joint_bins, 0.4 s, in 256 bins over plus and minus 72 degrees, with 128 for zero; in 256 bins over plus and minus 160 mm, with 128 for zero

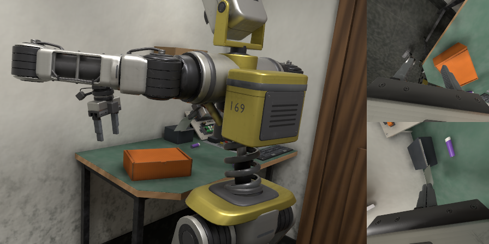R joints 94 56 -113 96 -135 37 -27, 605 -291 974, 74 6 -67, -67 -6 -74, 0. L joints 92 53 -98 109 -85 79 -96, 417 194 976, -3 -14 -99, 49 -87 10, 70. Torso joints 453. Base. Camera -542 572 1257, 79 -57 -21, -57 -82 8

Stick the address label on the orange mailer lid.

128 119 130 154 110 161 164 0 129 128 129 128 129 129 128 162 124 128 128 128
